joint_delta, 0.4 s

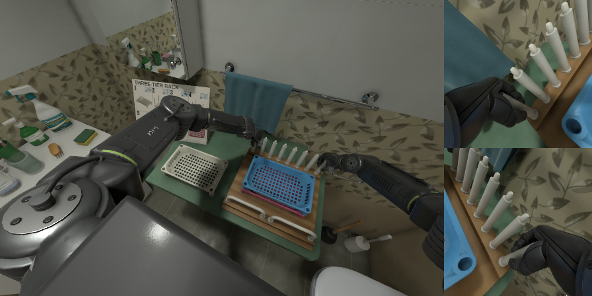R joints 71 24 -107 47 98 -23 -6, 670 -176 80, 0 0 -100, 89 45 0, 10, tips 13 28 104, 20 50 104, 5 51 105, -8 33 54, -18 33 48. L joints 75 23 -113 60 57 -28 53, 655 140 83, 0 0 -100, -97 22 0, 10, tips 12 -28 104, 20 -51 105, 5 -50 104, -8 -34 54, -18 -33 49. Torso joints 845. Base. Head 28 52. Camera 122 36 708, 54 29 -79, 47 -88 0

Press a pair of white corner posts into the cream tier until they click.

R577539445598465489597490t501518493i499492497m500490495r500500497l501500498 L562532484581512463520490t503475488i497513495m500512494r500500497l501500498 B500500500
